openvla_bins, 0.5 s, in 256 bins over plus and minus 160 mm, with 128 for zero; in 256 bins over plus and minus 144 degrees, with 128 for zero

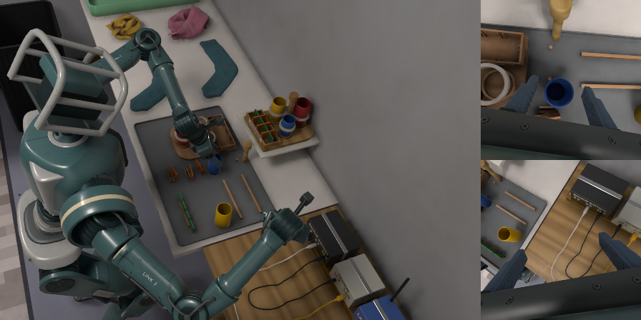R 124 184 1274, 9 18 98, 91 38 -16, 110. L -83 -15 1644, 40 48 78, 22 77 -59, 67. Base. Camera 1369, 11 -62 -78

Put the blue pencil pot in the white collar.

128 128 128 128 128 128 255 127 135 137 128 128 128 155 128 128 128
